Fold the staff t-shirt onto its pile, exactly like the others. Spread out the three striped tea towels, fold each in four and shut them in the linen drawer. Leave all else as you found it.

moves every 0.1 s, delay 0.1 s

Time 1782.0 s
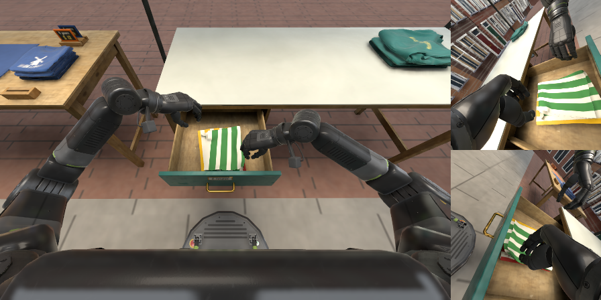C560 R521628316496600503401495516003t515538625i521556626m504556625r487557622l473559609e611594271 L466604339516597515417522449032t515477625i521430626m504430625r487429622l472427609e386593271 E500554

R489514499501497498500m500500501 L486496486499495498500
R490514500501497498500 L485496487499495499500
R491513500502497499500 L486496488499495499500
R493513499502497499500 L487497488499494498500
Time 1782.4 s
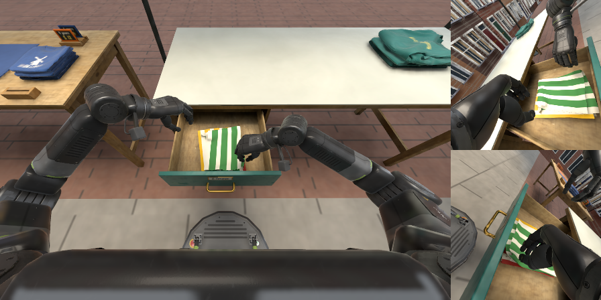C560 R517635316498600504401497512004t515538625i521556625m504556626r487557622l473559609e607597273 L460603334517597515422523442032t515477625i521430626m504430625r487429622l472427609e381591264 E500554

R496513499501497498500 L487498488499494498500
R497513499501497498500 L487498489500495499500
R498512499 L488498491500496499500
R500512499 L488499492500496499500
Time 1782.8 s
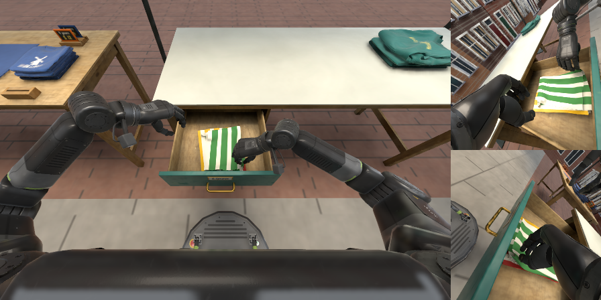C560 R516640316500600505400499508004t515538625i521556625m504556626r487557622l473559609e605599273 L456603330518597516426524437032t515477625i521430626m504430625r487429622l472427609e377589258 E500554

R501511499 L489499491501495499500
R500511500 L489499491501495499500
R500511500 L490499491501496499500
R500511499 L490500493501496499500
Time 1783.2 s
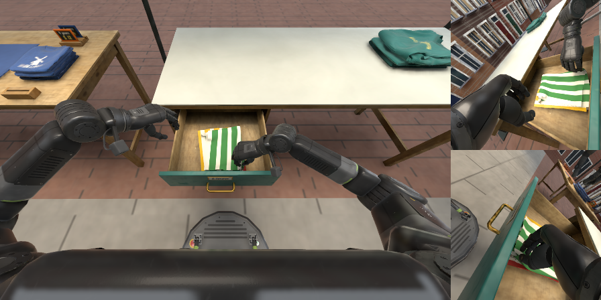C560 R516645316500600505400500508004t515538625i521556625m504556626r487557622l473559609e604601272 L450603326519596518432526432032t515477625i521430626m504430625r487429622l472427609e371584249 E500554

R500511499 L490500493501496500500
R501511500 L490499493501496500500
R501510500 L491499494501496499500
R500509500 L491499495501496499500
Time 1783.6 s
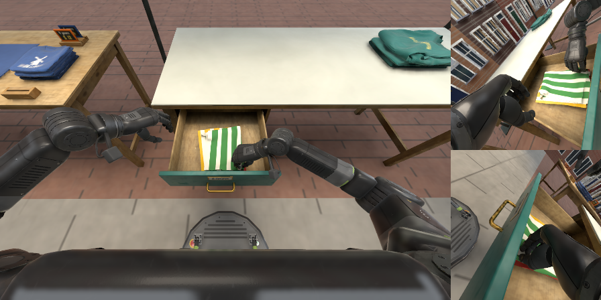C560 R516650316500600505400500508004t515538625i521556625m504556626r487557622l473559609e604602271 L447603324518596521435528429032t515477625i521430626m504430625r487429622l472427609e368580244 E500554

R500507500 L493499496500497499500
R500505499 L496499497500498500500
L498499498
hold
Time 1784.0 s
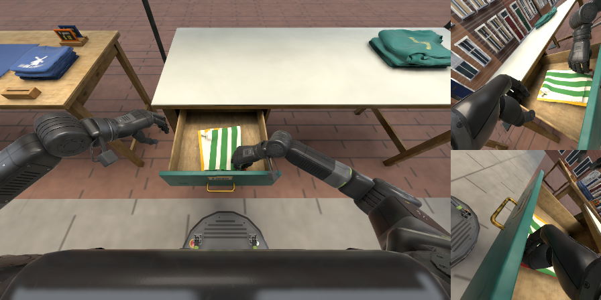C560 R516653316500600505400499508004t515538625i521556625m504556626r487557622l473559609e603603270 L444603322519596522439529427032t515477625i521430626m504430625r487429622l472427609e366575240 E500554

R501499500
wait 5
R501500500
R502500501 L502500501500499500500
hold
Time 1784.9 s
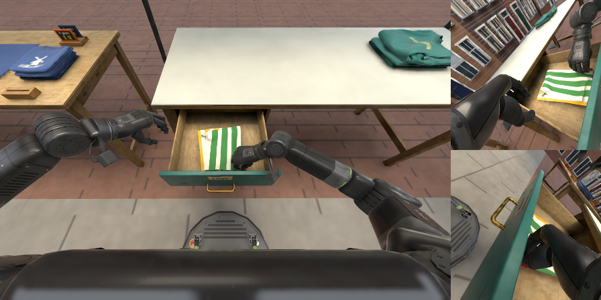C560 R516653316500600506400499508004t515538625i521556625m504556626r487557622l473559609e603603270 L444603322518596522439529427032t515477625i521430626m504430625r487429622l472427609e366574239 E500554

hold
hold
R501496499
R501492499
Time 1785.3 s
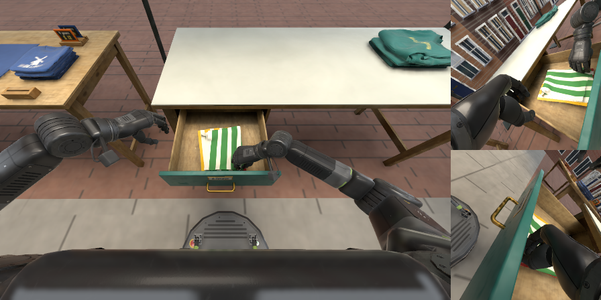C560 R516653316500600505400499508004t515538625i521556625m504556626r487557622l473559609e603603270 L444603323518596522439529426032t515477625i521430626m504430625r487429622l472427609e366575240 E500554

R501487500
R501484500
R501482500
R501481500
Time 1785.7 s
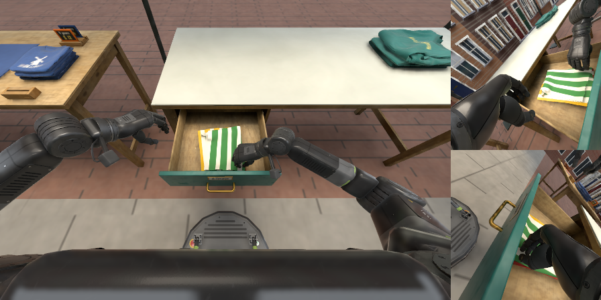C560 R516646316500600506400499508004t515538625i521556625m504556626r487557622l473559609e604601271 L444603323518596522439529426032t515477625i521430626m504430625r487429622l472427609e366575240 E500554

R502480500
R502480500
R503479500500502501500
R504477499500505503500
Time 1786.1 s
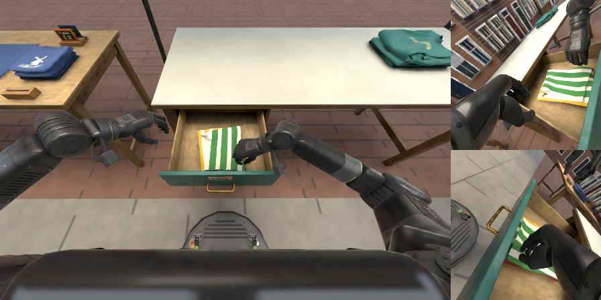C560 R517639317500600506400499508004t515538625i521556625m504556626r487557622l473559609e605599273 L444603323518596522439529426032t515477625i521430626m504430625r487429622l472427609e366575240 E500554

R507476499500508504500
R510476499499509504500
R513475499499509505500
R516473500500509505500
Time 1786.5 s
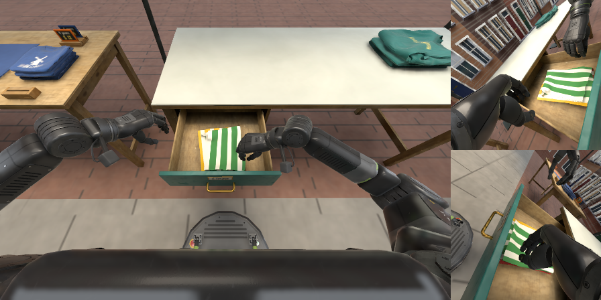C560 R520628316494600505402493521004t515538625i521556625m504556626r487557622l473559609e611595270 L444603323518596522439529426032t515477625i521430626m504430625r487429622l472427609e366575240 E500554

R519472500500509505500e521481488
R520471499500509505500
R522470499500509505500
R523471499499508504500
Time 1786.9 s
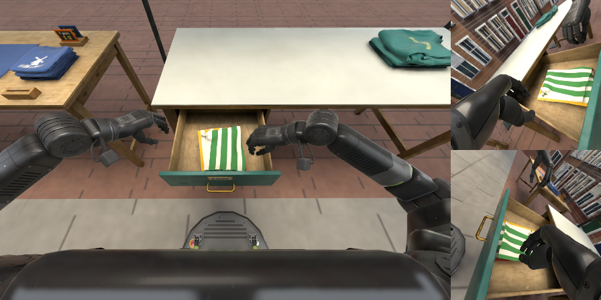C560 R527617316488599507406487532004t515538625i521556625m504556626r487557622l473559609e618589266 L444603323518596522439529426032t515477625i521430626m504430625r487429622l472427609e366575240 E500554

R519475500499507503500
R514481500500505503500
R508490500
hold
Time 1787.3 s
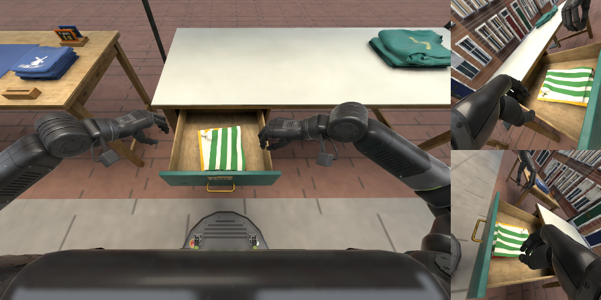C560 R534608316484598508410482541004t515538625i521556625m504556626r487557622l473559609e624581260 L444603323518596522439529426032t515477625i521430626m504430625r487429622l472427609e366575240 E500554

hold
hold
hold
B500497500
B499488500
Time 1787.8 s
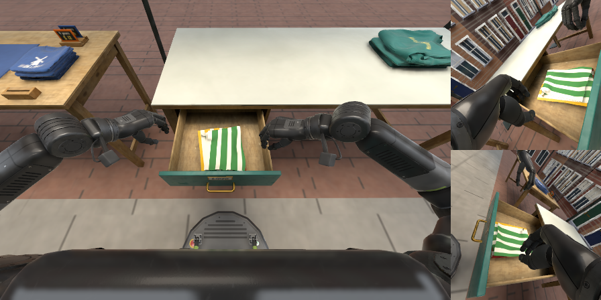C560 R534608316484598507410483540004t515538625i521556625m504556626r487557622l473559609e626580259 L444603323518596522439529426032t515477625i521430626m504430625r487429622l472427609e366575240 E500554

B497475500
B495463501
B494453501
B494445501
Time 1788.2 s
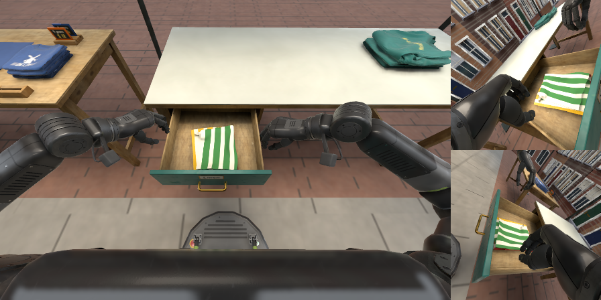C560 R535608316484598508410483540004t515538625i521556625m504556626r487557622l473559609e627580259 L445603323519596522439529426032t515477625i521430626m504430625r487429622l472427609e367576240 E500554

B493440501
B493438501
B493440501
B494444501
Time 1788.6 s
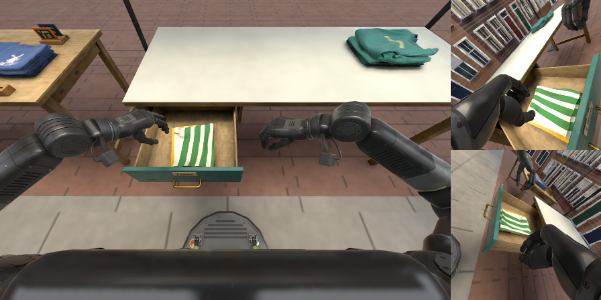C560 R534608316484598507410482541004t515538625i521556625m504556626r487557622l473559609e622580260 L444603323518596522439529426032t515477625i521430626m504430625r487429622l472427609e362576240 E500554

B494450501
B495461501
B497471500
B498484500
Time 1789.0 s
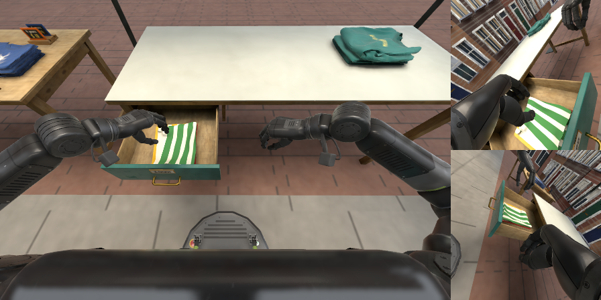C560 R534608316484598508410482540004t515538625i521556625m504556626r487557622l473559609e623581260 L443603323518596522439529426032t515477625i521430626m504430625r487429622l472427609e364575240 E500554

hold
hold
hold
hold
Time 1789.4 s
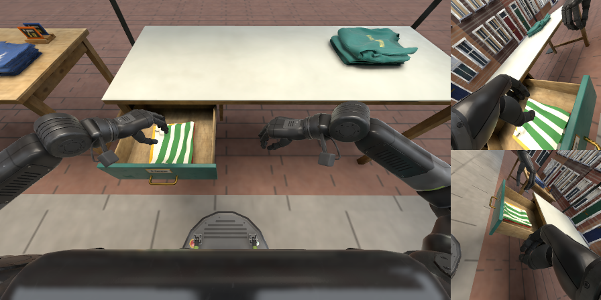C560 R534608316484598508410483540004t515538625i521556625m504556626r487557622l473559609e625581260 L444603323518596522439529426032t515477625i521430626m504430625r487429622l472427609e366575239 E500554

hold
hold
hold
hold
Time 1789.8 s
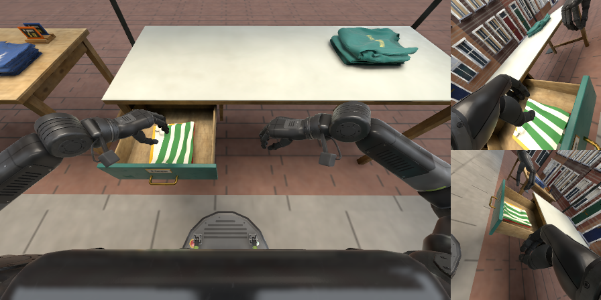C560 R534608316484598507410482540004t515538625i521556625m504556626r487557622l473559609e625580259 L444603323518596522439529426032t515477625i521430626m504430625r487429622l472427609e366575240 E500554

L491501495
L484502490500499500500
L483502488e490465479
L487502490e496488480
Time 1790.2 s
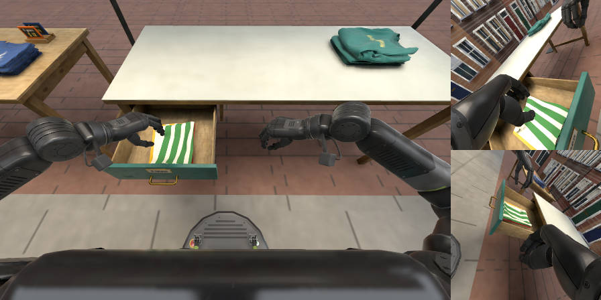C560 R534608316484598507410482540004t515538625i521556625m504556626r487557622l473559609e625580259 L439604320518596523440529425032t515477625i521430626m504430625r487429622l472427609e363565234 E500554

L488502491500499499500e502511478
L487503491e505521476
L483505487500499500500e509528469
L479507483501499500500e514531462
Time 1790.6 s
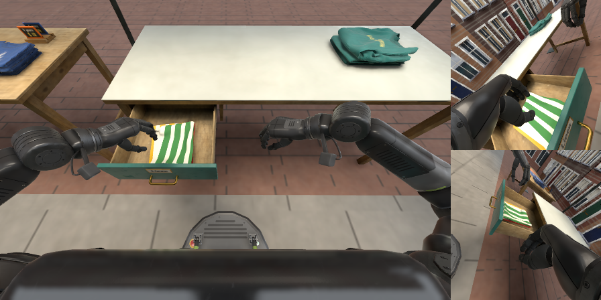C560 R534608316484598507410482540004t515538625i521556625m504556626r487557622l473559609e625580259 L434605316519595523441530425032t515477625i521430626m504430625r487429622l472427609e364569227 E500554

L478510479501498500500
L480511477500498500500
L485511477500498500500
L490512478500497500500
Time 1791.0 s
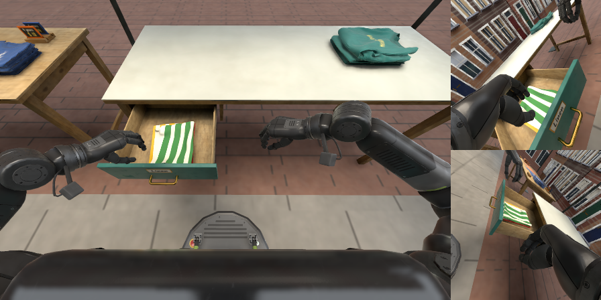C560 R534608316484598508410482540004t515538625i521556625m504556626r487557622l473559609e625580259 L425609306519595525443531424032t515477625i521430626m504430625r487429622l472427609e373583206 E500554

L494514476501495500500
L496516473503493499500
L498519470504492498500
L498521470504491498500
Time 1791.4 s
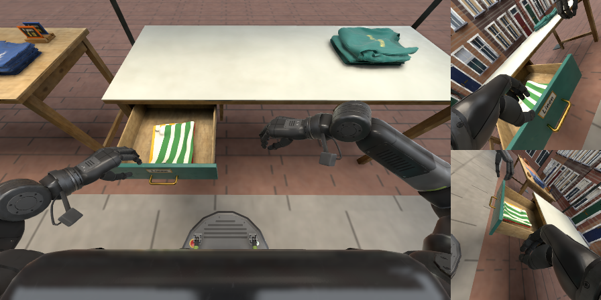C560 R534608316484598508410482540004t515538625i521556625m504556626r487557622l473559609e625580259 L423616295518594530451535420032t515477625i521430626m504430625r487429622l472427609e386588187 E500554

L499522474503491498500
L499522481503491498500
L502523488503490498500
L505522494503488498500
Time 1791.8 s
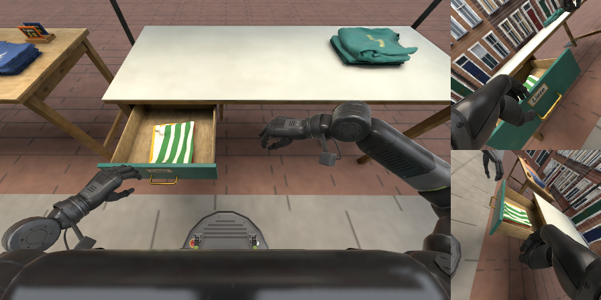C560 R534608316484598508410482540004t515538625i521556625m504556626r487557622l473559609e625580260 L422625287516591538464541416032t515477625i521430626m504430625r487429622l472427609e403589173 E500554

L510521498503487499500
L515520500503487499500
L518521500503487499500e551515491
L517521500503487499500e551511493
